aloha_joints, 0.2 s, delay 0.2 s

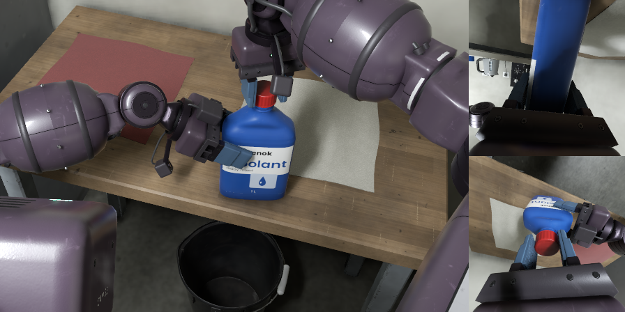R joints 108 43 -70 80 -91 94 -151, 749 -55 990, 1 -1 -100, -52 86 -1, 38. L joints 73 41 -51 86 101 -35 -44, 743 -28 876, 21 -89 -41, 97 23 -1, 57. Torso joints 143. Camera 129 -145 1519, 67 14 -73, 26 -96 5
[1.279, 0.708, -0.884, 1.502, 1.758, -0.615, -0.769, 0.60, 1.877, 0.758, -1.216, 1.391, -1.582, 1.634, -2.643, 0.40, 0.143]

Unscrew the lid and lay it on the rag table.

[1.278, 0.709, -0.884, 1.504, 1.757, -0.616, -0.772, 0.54, 1.894, 0.787, -1.201, 1.397, -1.563, 1.660, -2.652, 0.32, 0.143]
